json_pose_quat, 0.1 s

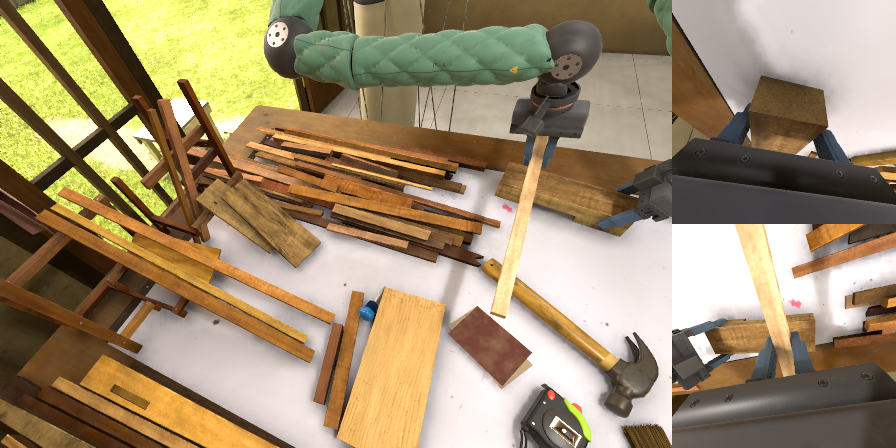R 800 -153 142, 10 9 -99, -76 -64 -14, 21. L 916 -21 30, -39 -27 -88, 57 -82 0, 75. Camera 1127 -655 623, -60 13 -79, 37 92 -13
{"right": {"position": [0.800, -0.153, 0.142], "rotation": [0.063, -0.905, 0.420, -0.028], "gripper": 0.021}, "left": {"position": [0.916, -0.021, 0.030], "rotation": [0.072, 0.927, 0.287, -0.232], "gripper": 0.075}}

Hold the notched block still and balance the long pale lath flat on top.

{"right": {"position": [0.797, -0.094, 0.132], "rotation": [0.062, -0.908, 0.414, -0.029], "gripper": 0.000}, "left": {"position": [0.916, -0.021, 0.031], "rotation": [0.072, 0.926, 0.288, -0.234], "gripper": 0.065}}
